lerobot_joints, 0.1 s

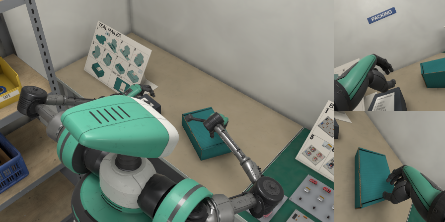R joints 77 29 -77 101 41 -69 50, 554 12 136, 11 0 -99, 92 38 10, 30, tips 15 24 125, 21 69 125, 4 70 125, -12 69 122, -27 72 109. L joints 45 95 -70 112 88 25 9, 523 351 158, 65 -38 -65, -70 2 -71, 22, tips 15 -28 124, 24 -65 125, 6 -65 125, -10 -40 66, -21 -39 59. Torso joints 255. Base. Camera -379 -484 1269, 56 45 -70, 63 -77 0
{"right_j1.pos": 77.3, "right_j2.pos": 29.0, "right_j3.pos": -76.9, "right_j4.pos": 100.9, "right_j5.pos": 40.7, "right_j6.pos": -68.9, "right_j7.pos": 50.4, "right_grip.pos": 31, "right_thumb_x.pos": 14.9, "right_thumb_y.pos": 24.4, "right_thumb_z.pos": 124.7, "right_index_x.pos": 21.2, "right_index_y.pos": 69.2, "right_index_z.pos": 125.2, "right_middle_x.pos": 3.9, "right_middle_y.pos": 69.6, "right_middle_z.pos": 125.5, "right_ring_x.pos": -12.4, "right_ring_y.pos": 69.5, "right_ring_z.pos": 121.5, "right_little_x.pos": -27.5, "right_little_y.pos": 72.0, "right_little_z.pos": 109.4, "left_j1.pos": 44.8, "left_j2.pos": 94.6, "left_j3.pos": -69.6, "left_j4.pos": 112.5, "left_j5.pos": 87.6, "left_j6.pos": 24.8, "left_j7.pos": 8.8, "left_grip.pos": 23, "left_thumb_x.pos": 15.3, "left_thumb_y.pos": -28.1, "left_thumb_z.pos": 123.9, "left_index_x.pos": 23.6, "left_index_y.pos": -64.9, "left_index_z.pos": 125.2, "left_middle_x.pos": 6.2, "left_middle_y.pos": -64.6, "left_middle_z.pos": 124.9, "left_ring_x.pos": -9.9, "left_ring_y.pos": -40.2, "left_ring_z.pos": 65.5, "left_little_x.pos": -21.0, "left_little_y.pos": -39.0, "left_little_z.pos": 59.1, "t1.pos": 254.8, "forward.pos": 0.0, "left.pos": 0.0, "turn_left.pos": 0.0}

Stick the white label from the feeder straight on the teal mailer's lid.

{"right_j1.pos": 78.4, "right_j2.pos": 30.5, "right_j3.pos": -75.7, "right_j4.pos": 95.4, "right_j5.pos": 51.5, "right_j6.pos": -62.4, "right_j7.pos": 34.8, "right_grip.pos": 31, "right_thumb_x.pos": 15.1, "right_thumb_y.pos": 24.7, "right_thumb_z.pos": 124.9, "right_index_x.pos": 21.2, "right_index_y.pos": 69.4, "right_index_z.pos": 125.3, "right_middle_x.pos": 3.9, "right_middle_y.pos": 69.6, "right_middle_z.pos": 124.8, "right_ring_x.pos": -12.4, "right_ring_y.pos": 69.4, "right_ring_z.pos": 121.6, "right_little_x.pos": -27.3, "right_little_y.pos": 72.5, "right_little_z.pos": 109.4, "left_j1.pos": 39.9, "left_j2.pos": 101.9, "left_j3.pos": -74.6, "left_j4.pos": 116.5, "left_j5.pos": 88.4, "left_j6.pos": 41.3, "left_j7.pos": 2.2, "left_grip.pos": 26, "left_thumb_x.pos": 14.9, "left_thumb_y.pos": -26.6, "left_thumb_z.pos": 124.5, "left_index_x.pos": 23.6, "left_index_y.pos": -66.2, "left_index_z.pos": 125.6, "left_middle_x.pos": 6.2, "left_middle_y.pos": -66.1, "left_middle_z.pos": 125.2, "left_ring_x.pos": -9.9, "left_ring_y.pos": -40.3, "left_ring_z.pos": 66.0, "left_little_x.pos": -21.4, "left_little_y.pos": -38.9, "left_little_z.pos": 59.5, "t1.pos": 254.9, "forward.pos": -0.1, "left.pos": -0.1, "turn_left.pos": 0.0}
